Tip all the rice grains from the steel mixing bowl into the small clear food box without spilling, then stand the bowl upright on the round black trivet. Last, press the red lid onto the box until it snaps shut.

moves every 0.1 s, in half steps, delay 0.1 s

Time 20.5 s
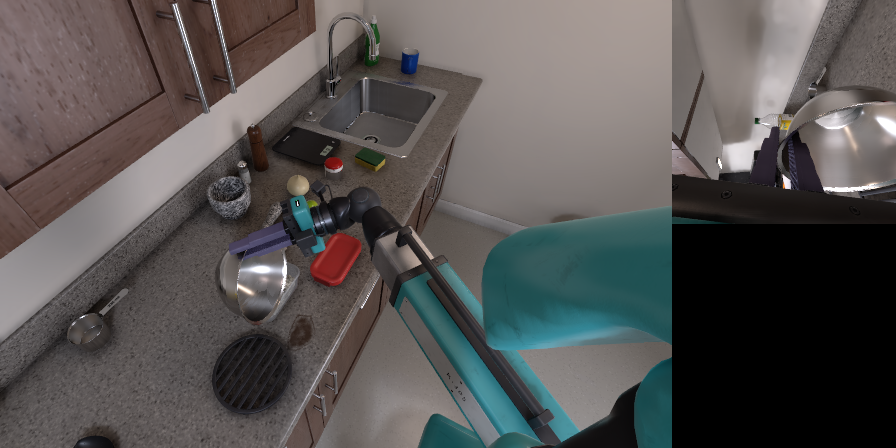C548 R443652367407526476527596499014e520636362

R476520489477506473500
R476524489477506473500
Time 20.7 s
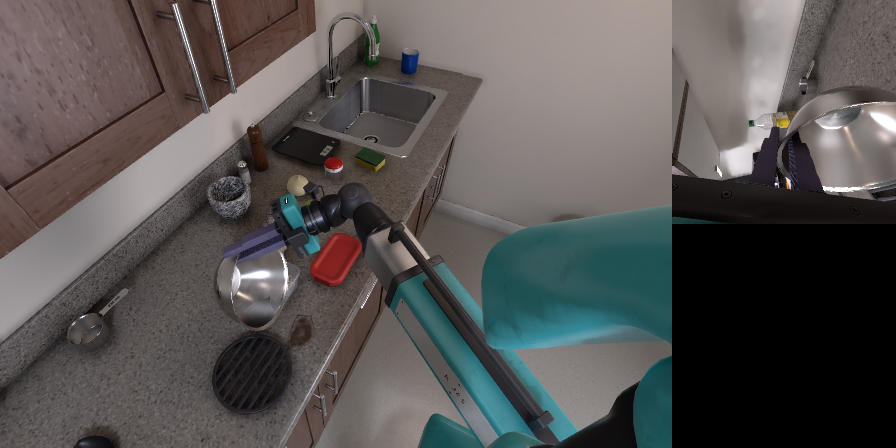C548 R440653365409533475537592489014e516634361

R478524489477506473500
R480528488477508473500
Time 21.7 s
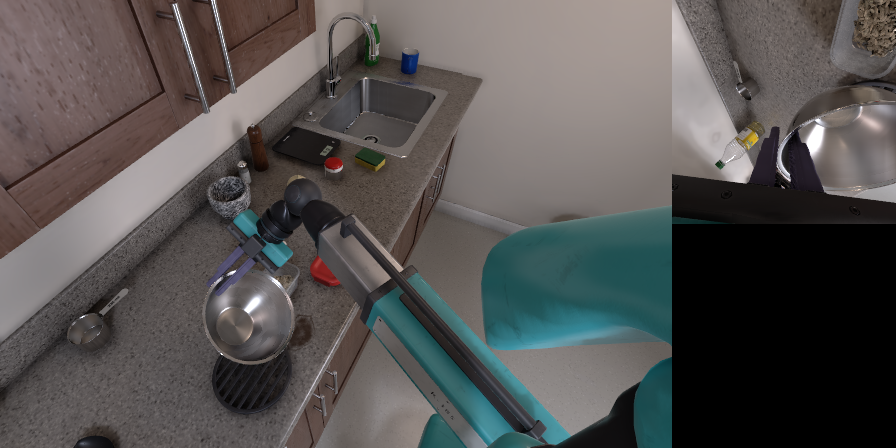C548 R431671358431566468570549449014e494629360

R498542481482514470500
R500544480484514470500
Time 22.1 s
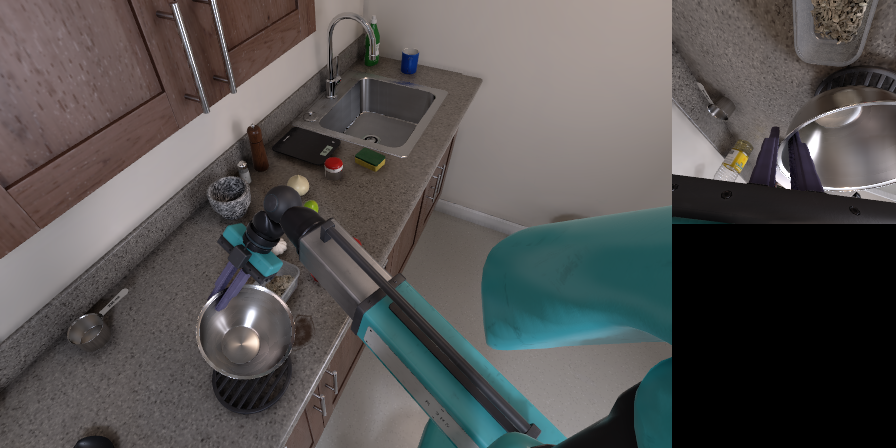C548 R430681354444575466573525436014e486631359

R506550481486514470500
R506546483489510475500
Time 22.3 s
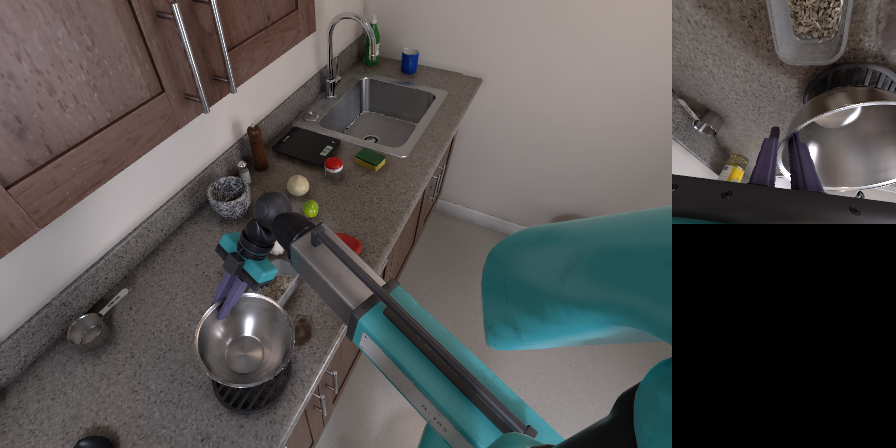C548 R430687351451580465571513431014e481634358

R505540487492508482500
R504534491495506487500
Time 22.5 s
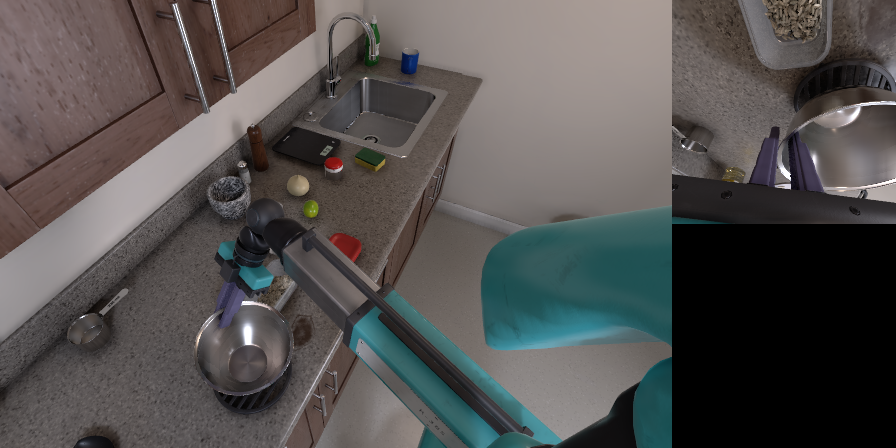C548 R431692350457583463569504428014e478636357

R503526495
R502514498499500496500
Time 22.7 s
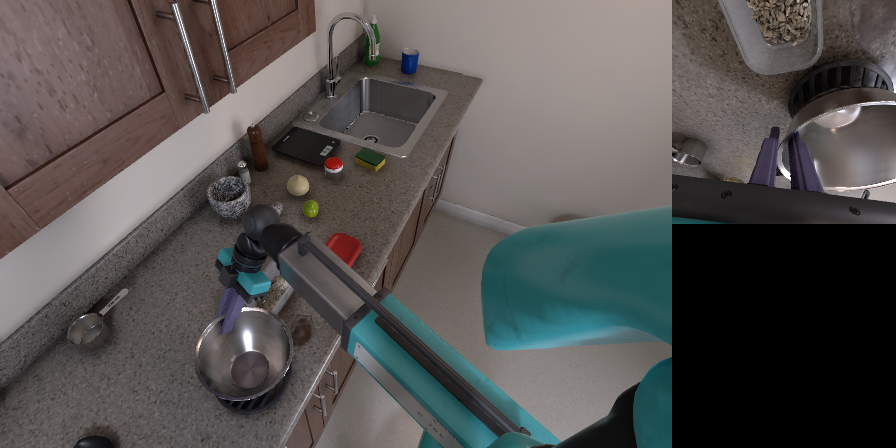C548 R431696348461584463567499426014e476639357

hold
hold
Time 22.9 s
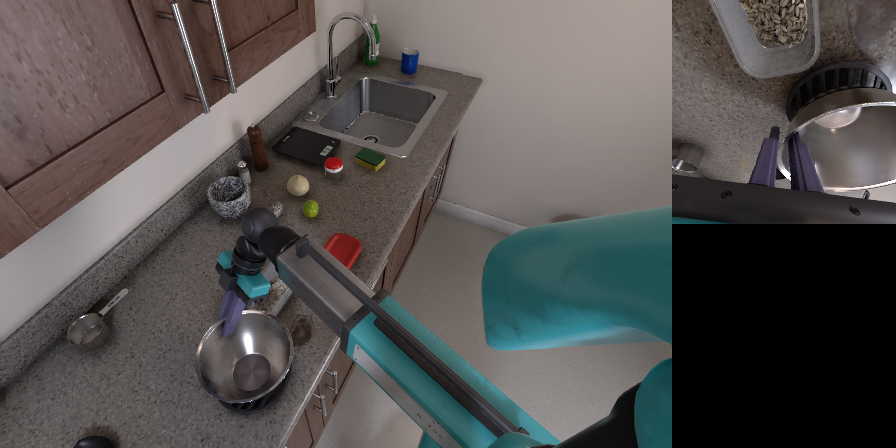C548 R432698348462585462567497426014e475640357

hold
R500498500500500500500
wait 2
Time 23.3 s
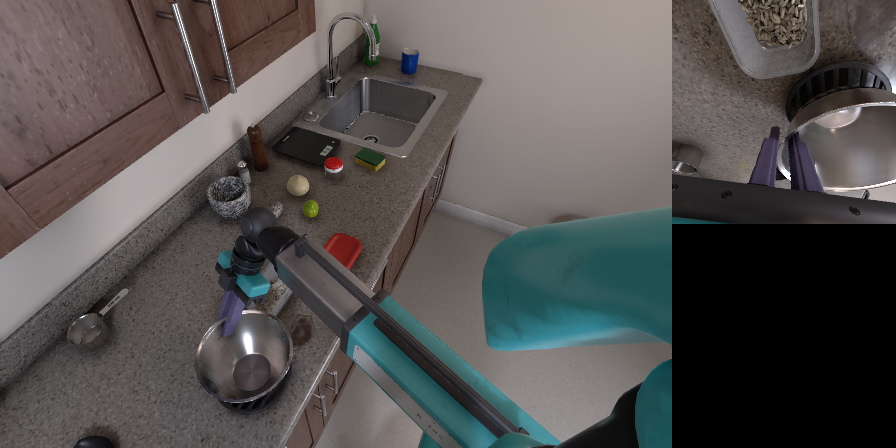C548 R431698348463585462567496426014e475640357

hold
R500500500500500500540
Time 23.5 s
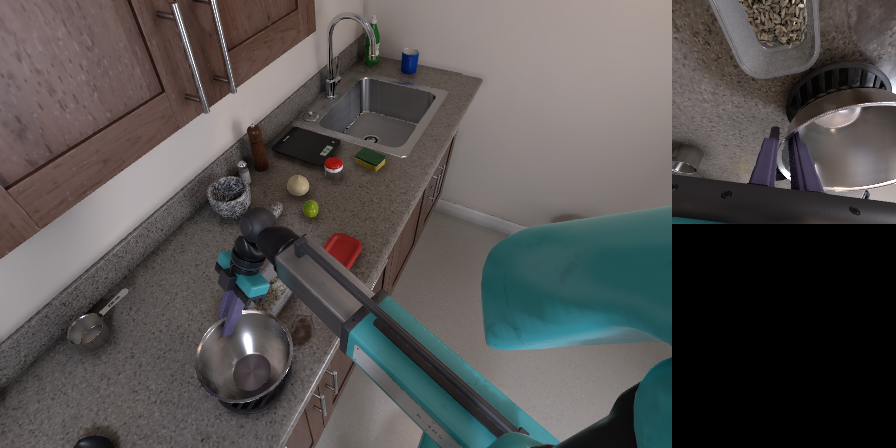C548 R431698348463585462567497426014e475640357

R500502500500500502540
R502502502500500502540
R500504502500500502540
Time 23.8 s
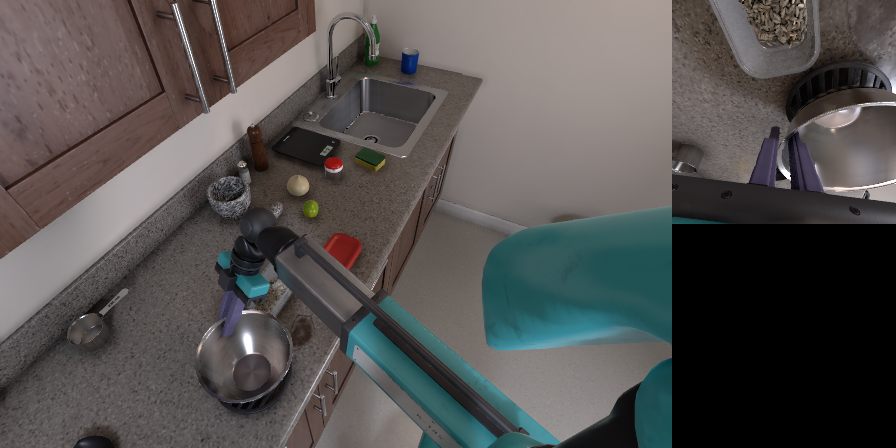C548 R431698348462585462567497426014e475640357

R500502500500500500540
R500500498500500500540
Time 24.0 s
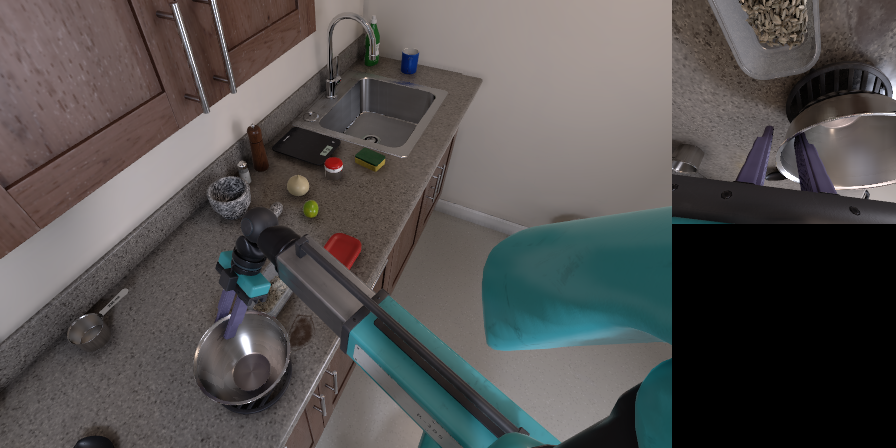C548 R431698348462585462567497426042e476640357

R500500500500500500540
R500500500500500500540
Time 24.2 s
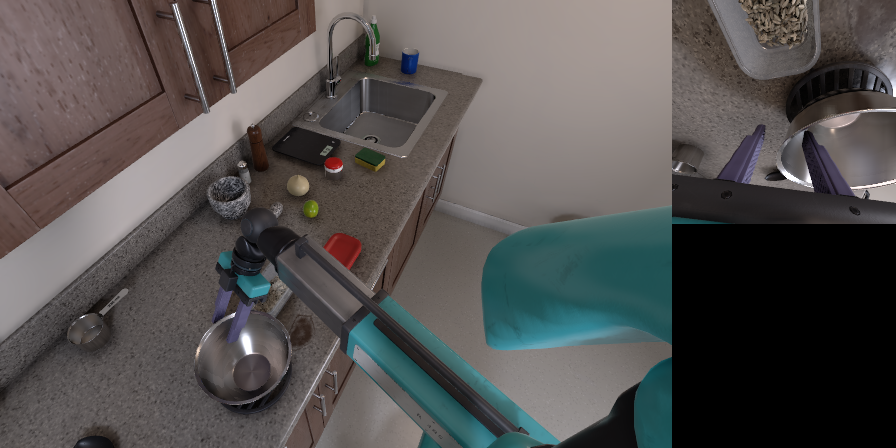C548 R431698348462585462567497426054e475640357

R500500500500500500540
R500498500500500500524
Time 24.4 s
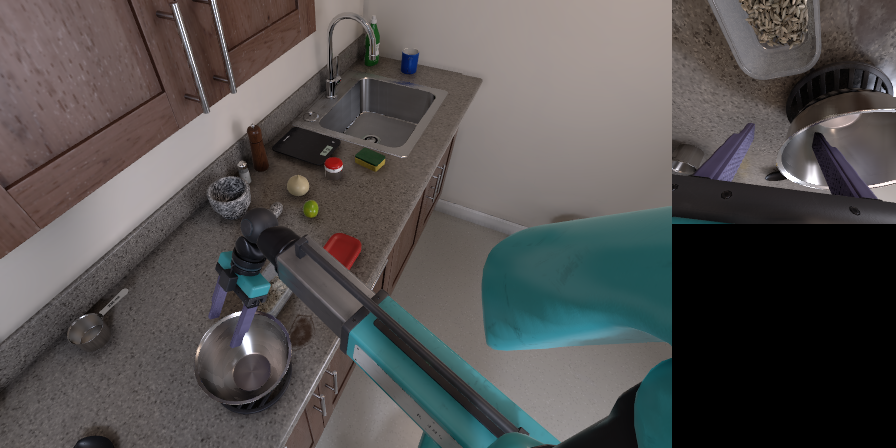C548 R431698348462585462567497426094e475640357

hold
hold
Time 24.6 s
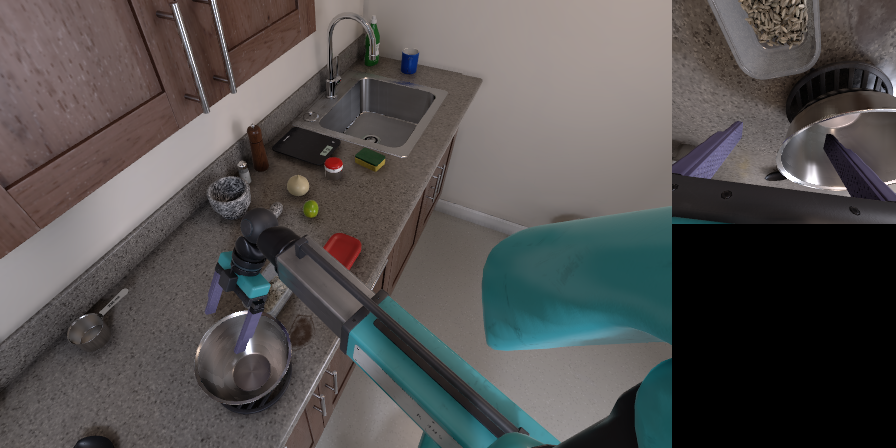C548 R431698348462585462567497426118e475640357

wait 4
R502494502
R505480505
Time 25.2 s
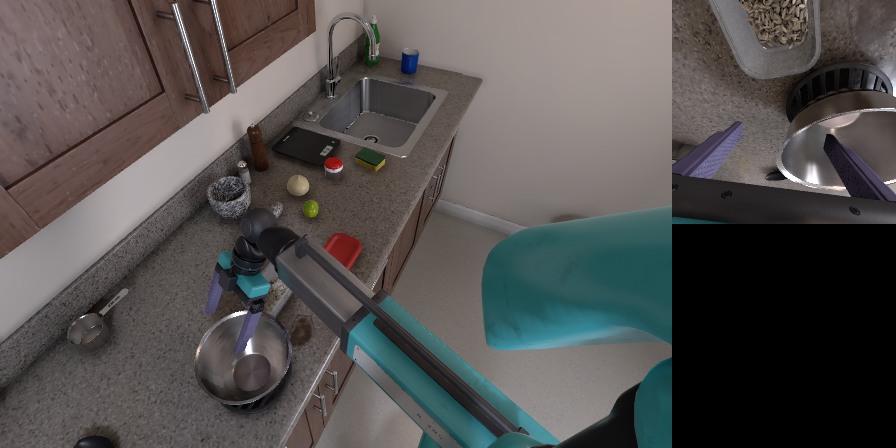C548 R431698348462585462567497426118e475640357

R514464513
R527446526504498499500
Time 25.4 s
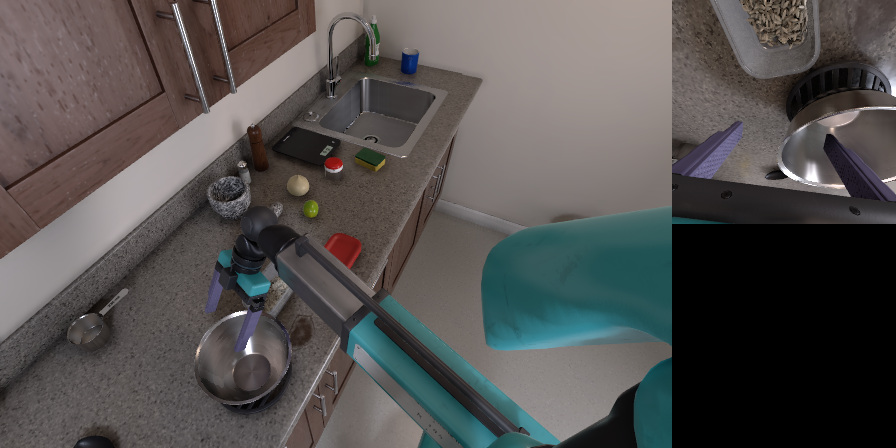C548 R432696349462585462567497426118e476639357

R543438540507494495500
R558444555510492492500
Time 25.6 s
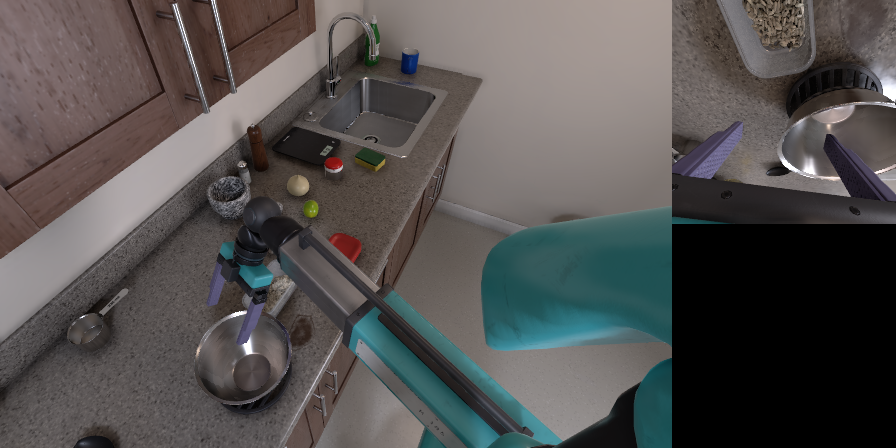C548 R434691351463585463568498426118e478634359

R567458568512490490500
R572474575515490489500
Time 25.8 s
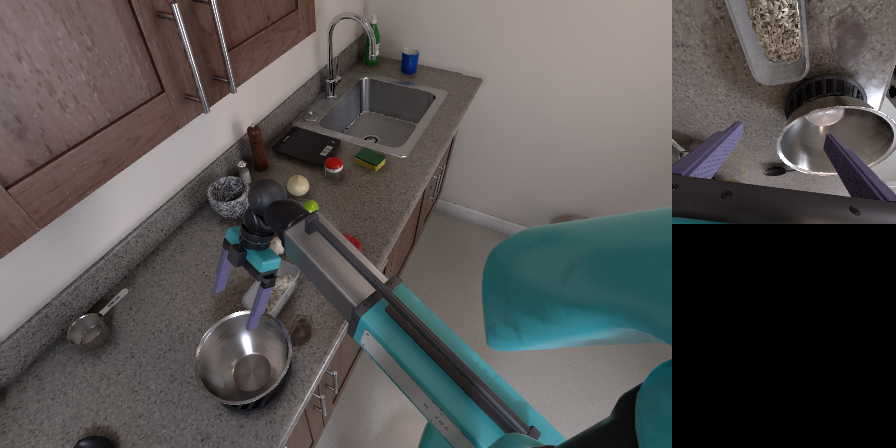C548 R441684357466587465570499428118e481627363

R575486578517490487500
R579496578517488487500
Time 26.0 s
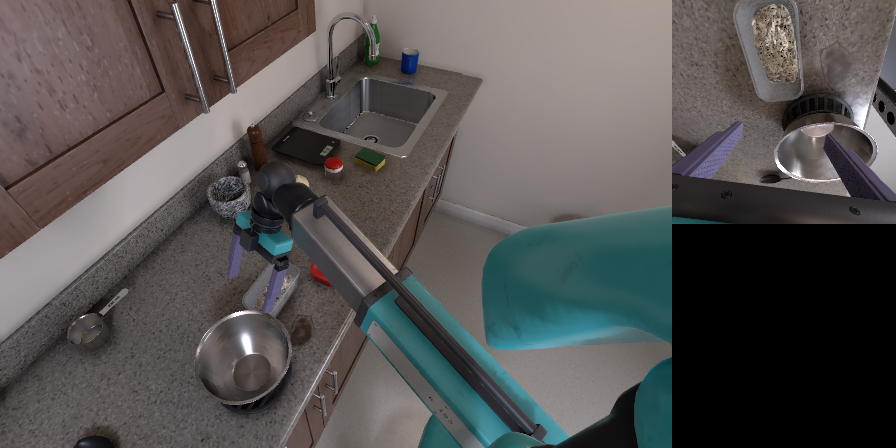C548 R448681365471590469572500431118e484622368

R579502578517488487500
R577510578517488487500
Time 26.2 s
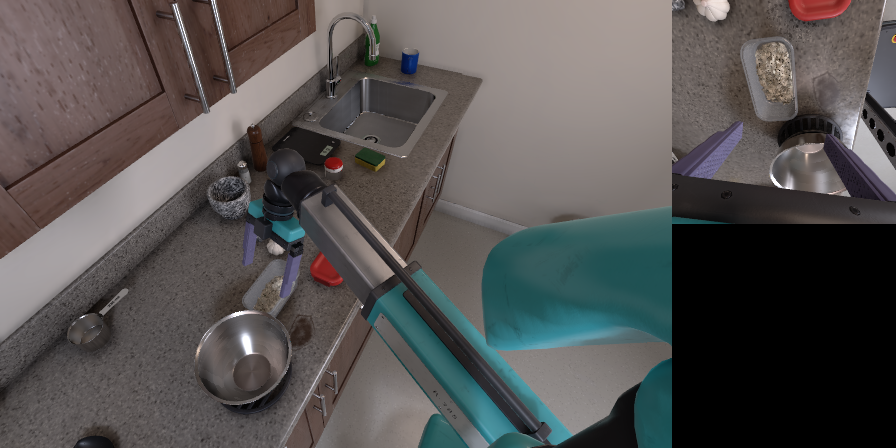C548 R457681373476593473575501434118e488620372

R577516578517488487500
R575522578517488487500
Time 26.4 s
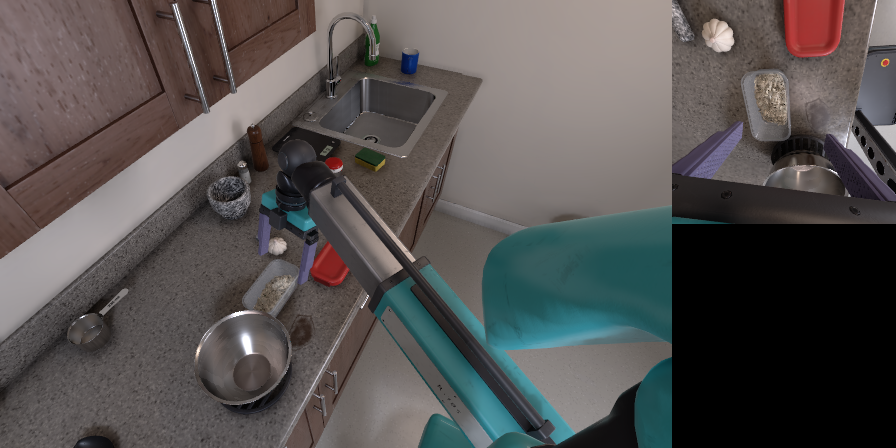C548 R465681382481596478578501438118e492619377

R575526578519488486500
R574532575519488486500
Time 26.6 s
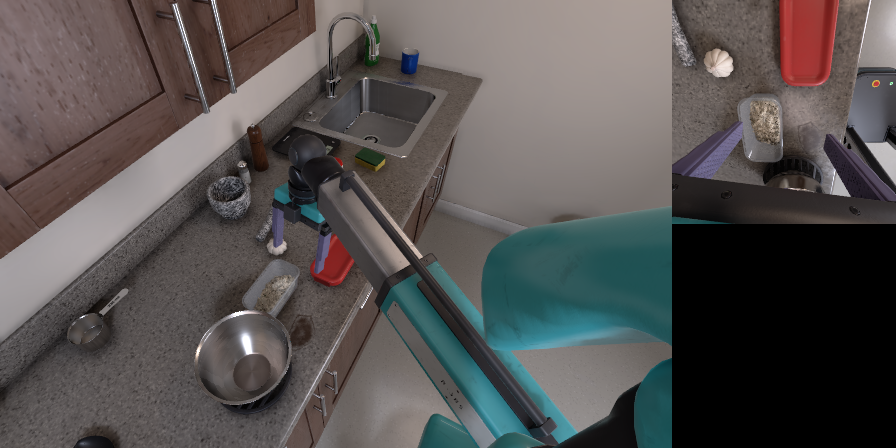C548 R474684390486598483581501441118e496620381

R572538573517490487500
R567544568515490489500
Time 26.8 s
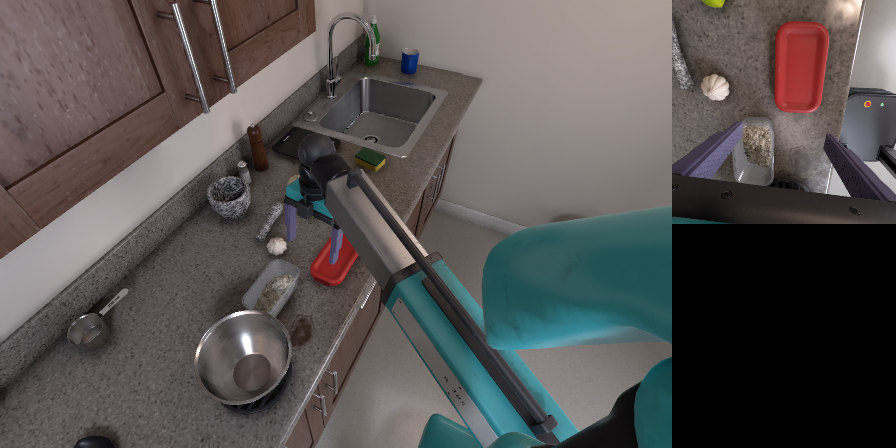C548 R482687398492599490584501445118e500622384

R555546557514492491500
R537544539510494492500
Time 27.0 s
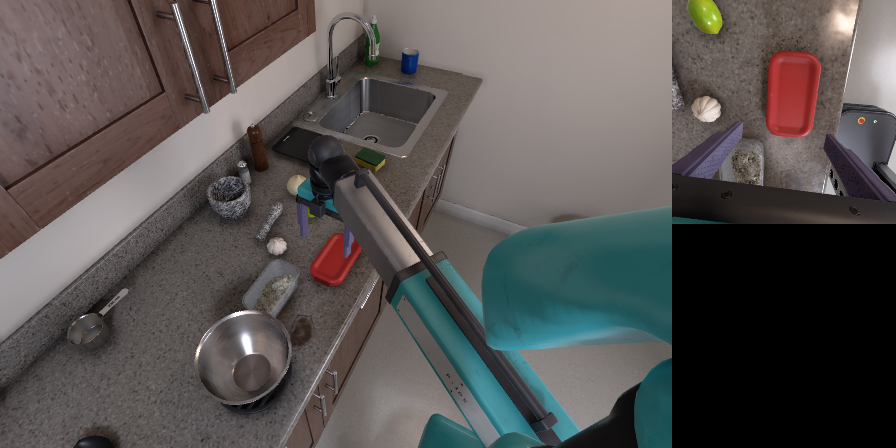C548 R489692406496600495586501449118e504626388

R520534521505496495500
R509518508
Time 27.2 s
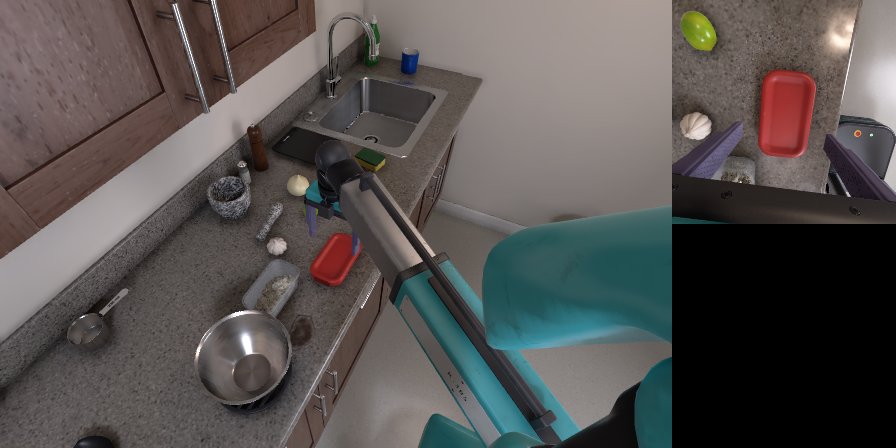C548 R494697410499600499587500451118e506630389

hold
hold
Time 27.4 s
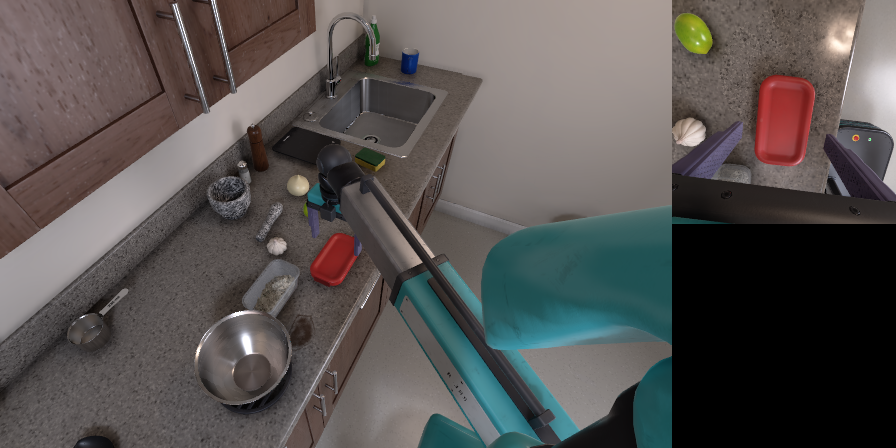C548 R495699411500600499587500451118e506632390

hold
R500526500
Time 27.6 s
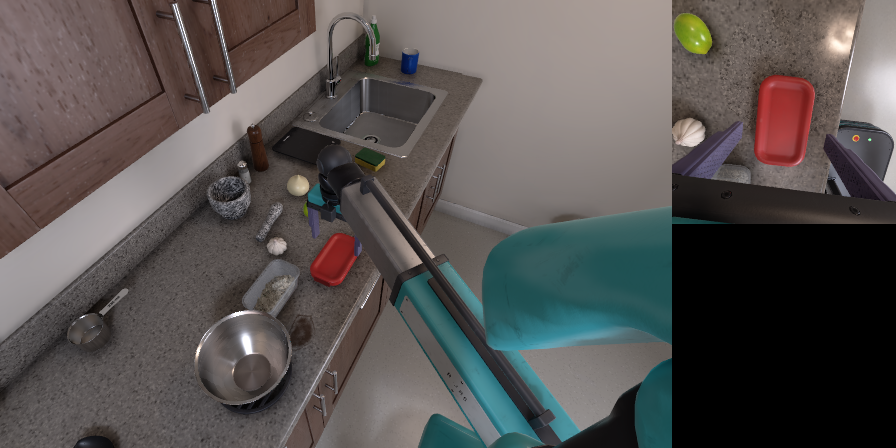C548 R495699411500600500587500451118e506632390

R500552500502498500500
R498566500500496500500
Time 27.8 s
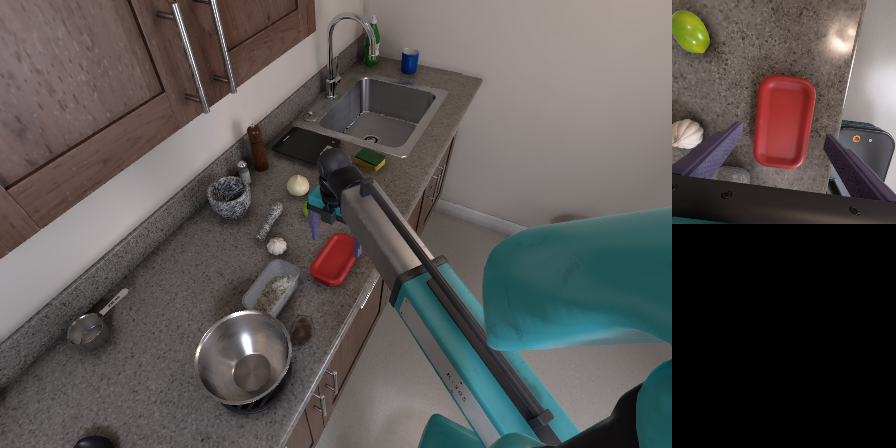C548 R495703411500600500587500451118e506634390

R498566500500496500500
R500556502
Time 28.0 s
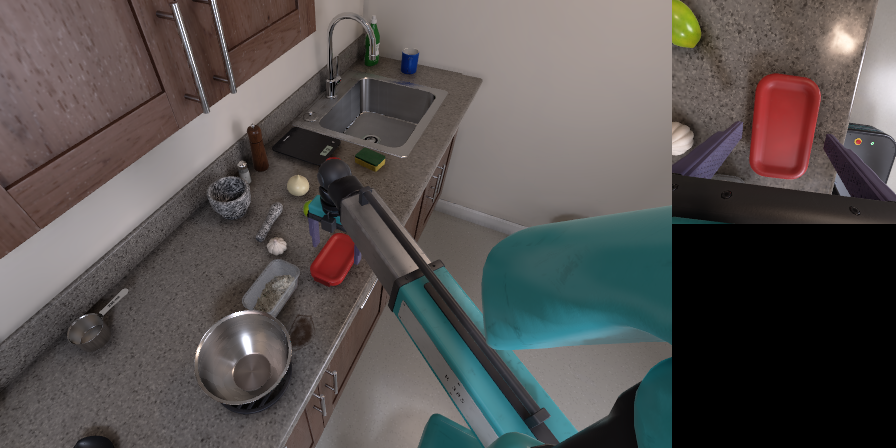C548 R494710411500600500588500453118e506640389

R500542500
R500522500
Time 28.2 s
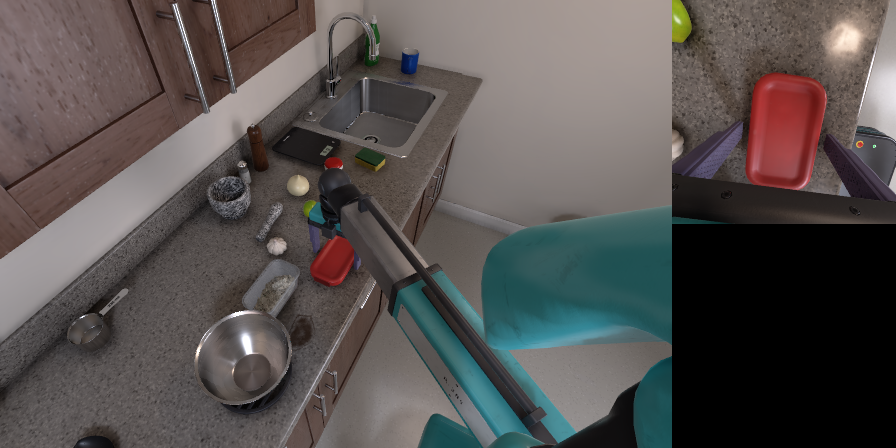C548 R494716411500600500588500453118e506645389

hold
hold
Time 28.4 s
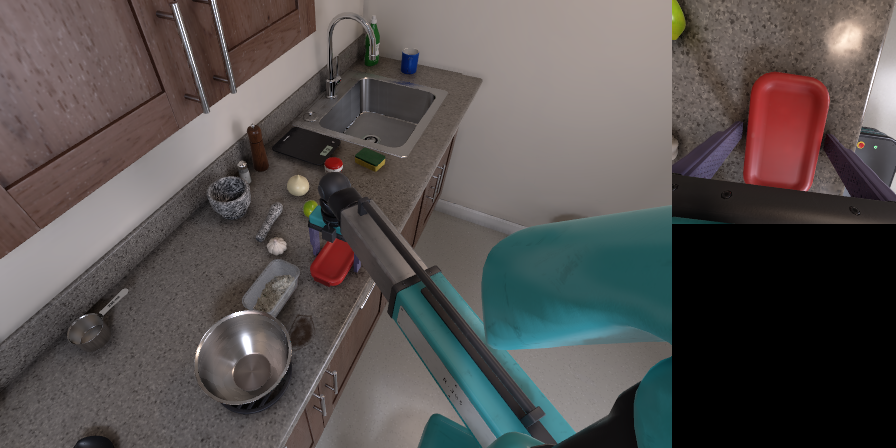C548 R494718411500600500588500453118e506648389

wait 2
R500500500500500500460
R500500500500500500460
R500500500500500500460
hold
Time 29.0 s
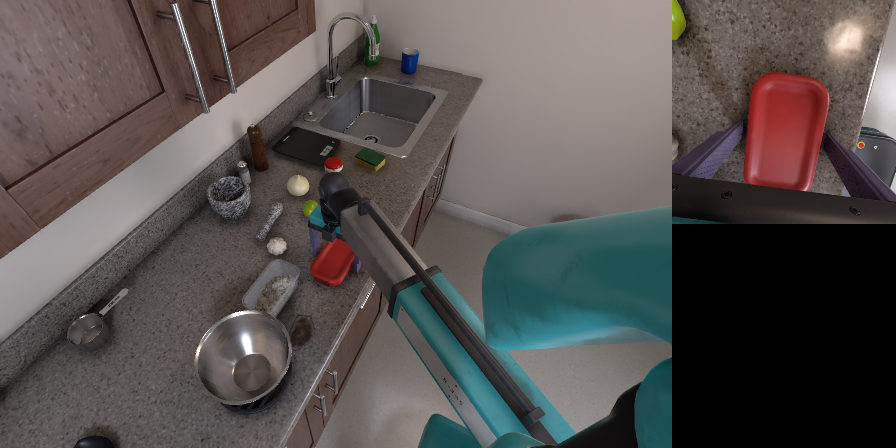C548 R494718411500600500588500453118e506648389

R500500500500500500460
R500500500500500500490
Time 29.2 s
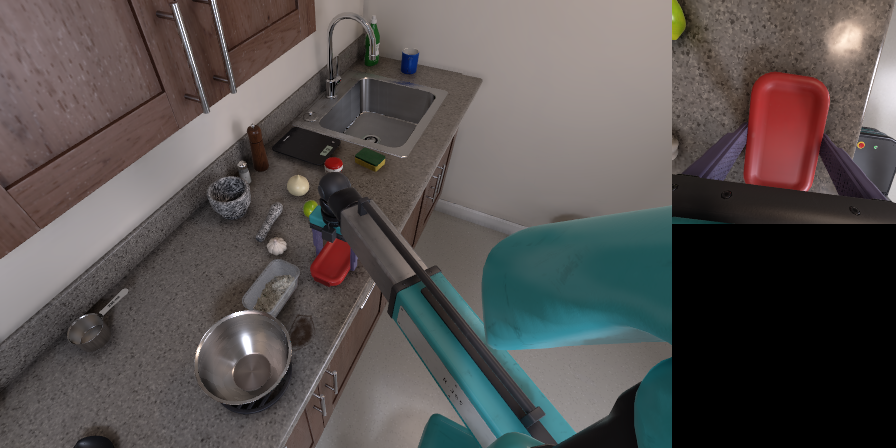C548 R494718411500600500588500453097e506648389

R500500500500500500490
R500500500500500500490
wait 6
R500474500
R497444497
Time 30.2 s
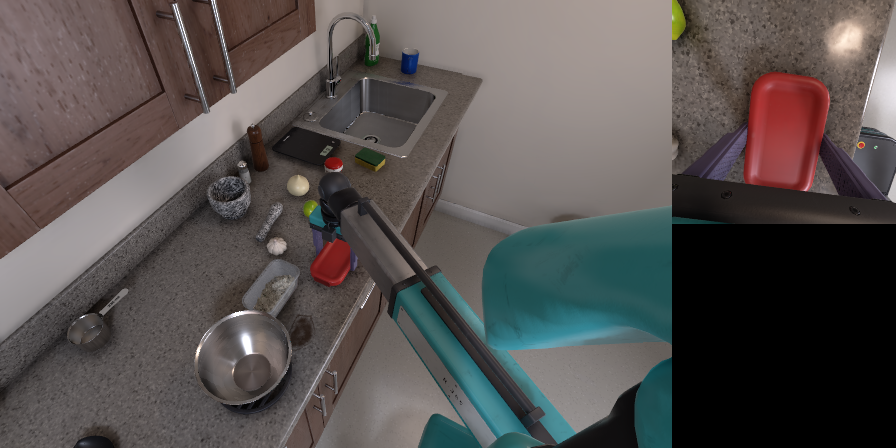C548 R494718411500600500588500453097e506648389

R491420492
R483410486
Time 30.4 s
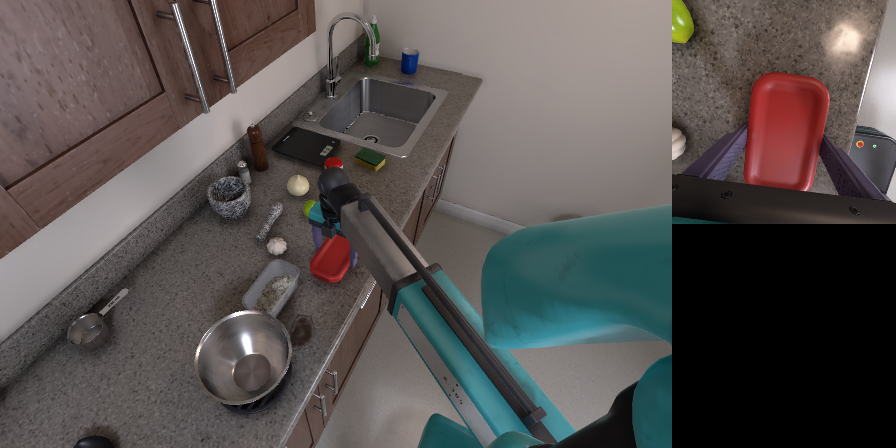C548 R494712411500600500588500453097e506643389

R470410479498500502500
R456418468496500501500
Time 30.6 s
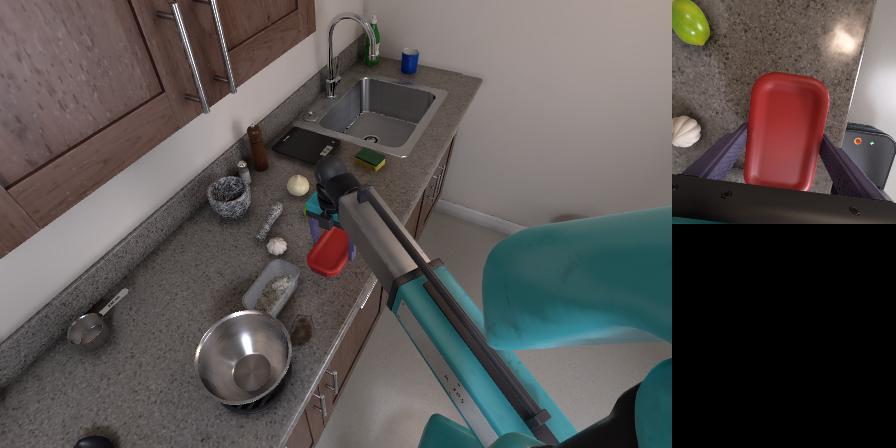C548 R492702410500600500588500453097e504635388

R442436457496500501500
R429456448495498503500
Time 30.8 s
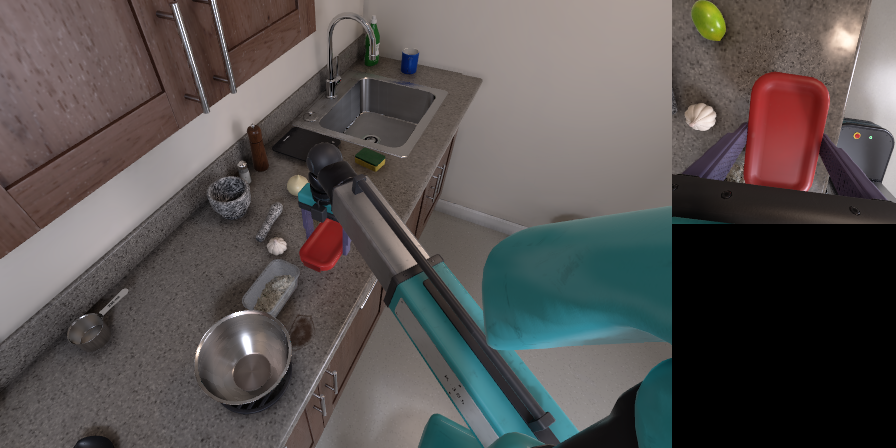C548 R488693406499600499588500453097e501627386

R422482444495500503500
R422500444495500503500
